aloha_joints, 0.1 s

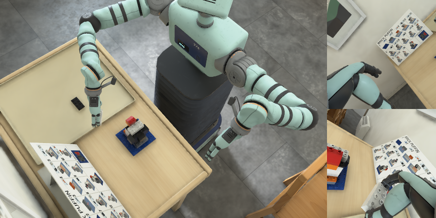R joints 77 45 -53 93 93 -78 39, 569 -55 998, 0 0 -100, 71 71 0, 58, tips 13 4 105, 18 75 106, 4 75 105. L joints 18 103 30 110 134 -109 66, 399 395 1218, 0 0 -100, -100 0 0, 81, tips 13 10 103, 18 -89 104, 3 -90 105. Torso joints 238. Base. Camera 876 514 2324, -36 -28 -89, -72 69 7
[0.318, 1.791, 0.527, 1.926, 2.339, -1.910, 1.151, 1.00, 0.013, 0.010, 0.103, 0.018, -0.089, 0.104, 0.003, -0.090, 0.105, 1.341, 0.781, -0.923, 1.620, 1.617, -1.368, 0.672, 0.73, 0.013, 0.004, 0.105, 0.018, 0.075, 0.106, 0.004, 0.075, 0.105, 0.238, 0.000, 0.000, 0.000]

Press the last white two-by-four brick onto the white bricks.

[0.318, 1.790, 0.527, 1.926, 2.338, -1.910, 1.151, 1.00, 0.013, 0.010, 0.103, 0.018, -0.089, 0.104, 0.003, -0.090, 0.105, 1.409, 0.765, -0.980, 1.701, 1.540, -1.444, 1.000, 0.54, 0.014, 0.021, 0.104, 0.017, 0.064, 0.105, 0.004, 0.068, 0.105, 0.238, 0.000, 0.000, 0.000]
